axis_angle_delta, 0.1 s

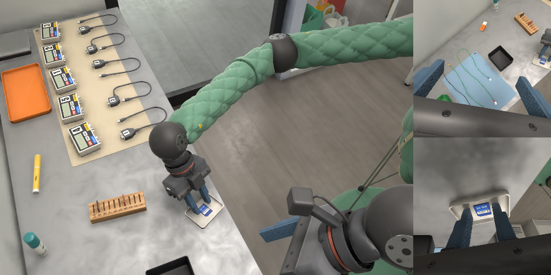R 646 425 23, -43 16 -89, -36 -93 1, 31. L 471 656 372, 66 17 -73, -9 -95 -30, 110. Camera 472 851 892, 21 -57 -79, -94 -35 0

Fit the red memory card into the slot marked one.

right position: 0.2 -0.1 2.4; rotation: 0.13 -0.92 0.38 2.7
left position: 0.0 0.0 0.0; rotation: 0.60 -0.80 -0.07 0.1
